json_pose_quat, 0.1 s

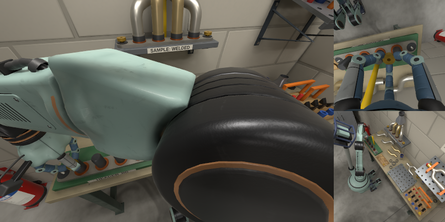R 315 428 897, -1 0 -100, 66 75 -1, 23, tips 0 -21 146, 16 10 147, -17 9 146. Base. Head -14 45. Camera 103 190 1259, 69 -18 -70, -25 -97 0
{"arm": {"position": [0.315, 0.428, 0.897], "rotation": [0.005, -0.355, -0.935, 0.002], "gripper": 0.023, "thumb": [0.000, -0.021, 0.146], "index": [0.016, 0.010, 0.147], "middle": [-0.017, 0.009, 0.146]}, "base": [0.000, 0.000, 0.000], "head": [-0.251, 0.779]}

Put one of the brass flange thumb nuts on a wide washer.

{"arm": {"position": [0.326, 0.478, 0.880], "rotation": [0.005, -0.330, -0.944, 0.000], "gripper": 0.008, "thumb": [0.000, 0.000, 0.136], "index": [-0.008, -0.007, 0.130], "middle": [0.007, -0.003, 0.131]}}
